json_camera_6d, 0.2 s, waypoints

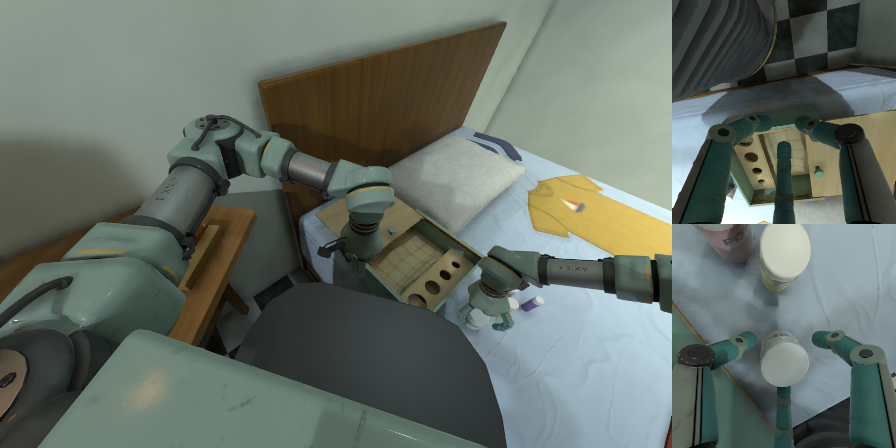R 411 262 644, 20 71 67, -29 70 -65, 72, tips 0 -44 147, 38 22 147, -38 22 146. L 55 96 559, 0 64 77, -85 -40 33, 30, tips 0 23 147, 20 -12 147, -20 -11 147. Base. Camera 1210, 0 -64 -77
{"right": {"position": [0.411, 0.262, 0.644], "rotation": [0.935, 0.065, -0.349, -0.293, 0.697, -0.655], "gripper": 0.072, "thumb": [0.000, -0.044, 0.147], "index": [0.038, 0.022, 0.147], "middle": [-0.038, 0.022, 0.146]}, "left": {"position": [0.055, 0.096, 0.559], "rotation": [-0.520, 0.659, -0.544, -0.854, -0.399, 0.334], "gripper": 0.030, "thumb": [0.000, 0.023, 0.147], "index": [0.020, -0.012, 0.147], "middle": [-0.020, -0.011, 0.147]}, "base": [0.000, 0.000, 0.000]}

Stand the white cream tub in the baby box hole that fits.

{"right": {"position": [0.411, 0.262, 0.645], "rotation": [0.935, 0.064, -0.349, -0.292, 0.697, -0.654], "gripper": 0.070, "thumb": [0.000, -0.041, 0.147], "index": [0.036, 0.021, 0.147], "middle": [-0.036, 0.021, 0.146]}, "left": {"position": [0.055, 0.096, 0.559], "rotation": [-0.520, 0.659, -0.544, -0.854, -0.399, 0.334], "gripper": 0.031, "thumb": [0.000, 0.024, 0.147], "index": [0.020, -0.012, 0.147], "middle": [-0.020, -0.011, 0.147]}, "base": [0.000, 0.000, 0.000]}
